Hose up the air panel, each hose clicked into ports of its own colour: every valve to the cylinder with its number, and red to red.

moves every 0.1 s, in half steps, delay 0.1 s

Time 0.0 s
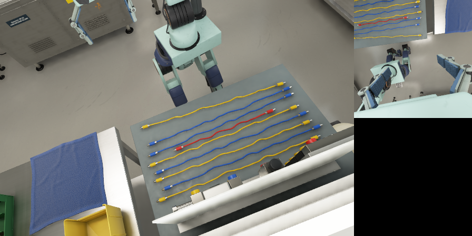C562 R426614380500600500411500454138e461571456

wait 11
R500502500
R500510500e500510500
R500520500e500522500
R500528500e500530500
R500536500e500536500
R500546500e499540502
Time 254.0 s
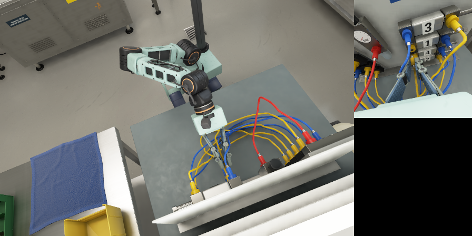C562 R503688295526564428406500466013e418666399

R506500481
R506500485
R504500484
R505500483500500500500
R506502481498500499500e506510485
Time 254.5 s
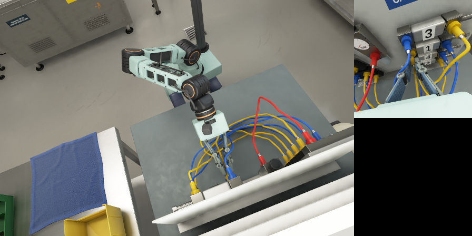C562 R504687290526563427406500466013e421666396

R507502477496500498500
R507502477
R509502471496500498500
R510504465494500498500
R510504465495500496500
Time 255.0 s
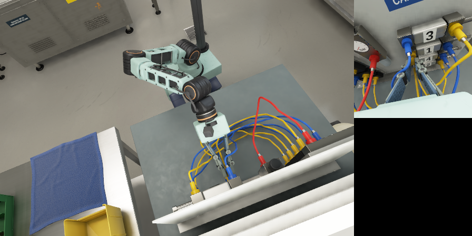C562 R504687288526563427406500466013e422667394

hold
hold
hold
hold
R506504479496500498500
R504504491500500500500
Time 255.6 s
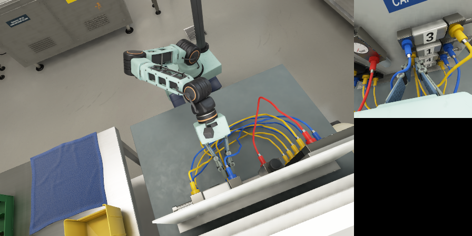C562 R505687287526563427406500466013e423667393

R501502498
R500502504503500499500
R500502504
R500502504504500500500
hold
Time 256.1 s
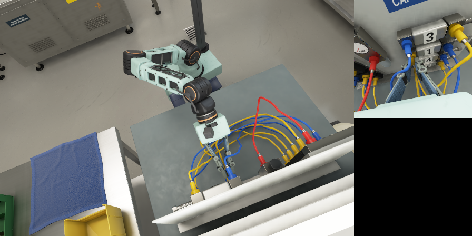C562 R505687287526563427406500466013e422666394

hold
R500500500500500500500
hold
hold
hold
R499500502502500501511
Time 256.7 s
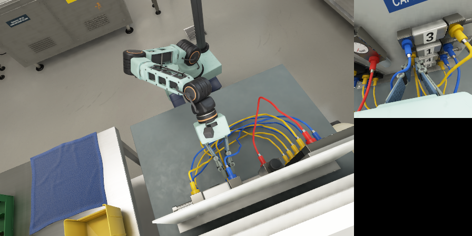C562 R505687287526562426406500466013e422666394

hold
R500498500
hold
R500496506
R493490523503500499500
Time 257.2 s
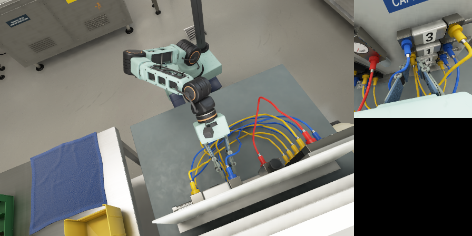C562 R504687288526563427406500466024e422666394

R486482544504500500500
R480474565506500502500e476486538
R473474577507500503500e470488546
R467480586509500504500e471488551
R467484592511500505500e471490551
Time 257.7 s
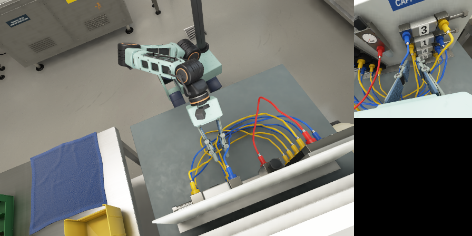C562 R499681303526567430406501466024e416664403

R464482598513500505500e471492551
R463482595513500505500e474496548
R467478590512500503500e477498547
R470474585510500502500e478500543
R472474573e481500536
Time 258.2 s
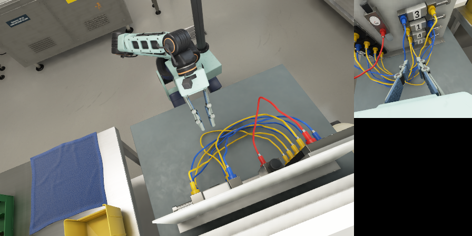C562 R490676329523573436406501466024e408662417

R474474563504500502500e485500533
R480476550e489500526
R485478542e494500519
R488484530e497500514
R492490519e497500507
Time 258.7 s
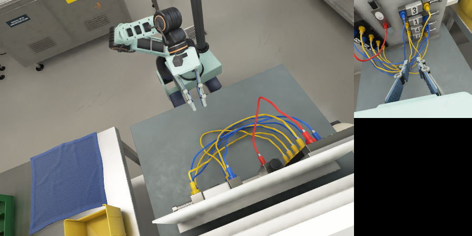C562 R484669344523575438406500466024e404663426

R496496509
hold
hold
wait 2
R501500498
hold
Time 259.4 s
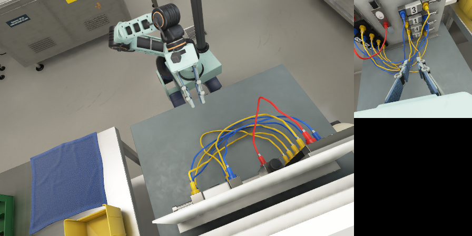C562 R484668346523575438406500466024e403663427

hold
hold
hold
hold
hold
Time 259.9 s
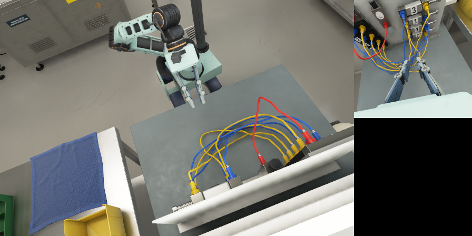C562 R484668345523575438406500466024e404663427

hold
hold
hold
hold
hold
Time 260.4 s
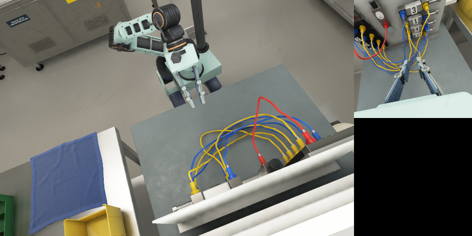C562 R484668345523575438406500466024e404663427

done
